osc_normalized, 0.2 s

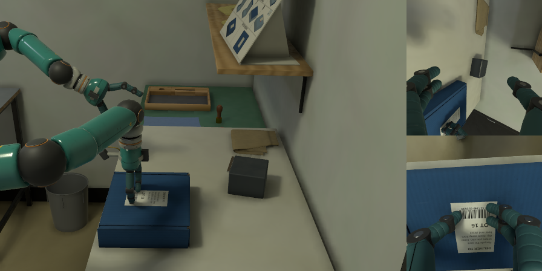R 564 -85 78, 1 0 -100, 22 97 1, 38, tips 0 -28 145, 12 27 147, -12 26 146. L 591 210 204, 85 -20 -49, 48 -11 87, 105, tips 0 62 145, 12 -61 146, -12 -61 147. Base. Camera 461 -1156 765, 24 87 -43, 97 -25 4

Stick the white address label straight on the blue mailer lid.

[-0.030, 0.004, 0.006, 0.000, 0.000, 0.000, 0.38, 0.000, 0.000, 0.000, 0.000, 0.000, 0.000, 0.000, 0.000, 0.000, 0.000, 0.000, 0.000, 0.000, 0.000, 0.000, -0.68, 0.000, 0.000, 0.000, 0.000, 0.000, 0.000, 0.000, 0.000, 0.000, 0.000, 0.000, 0.000]
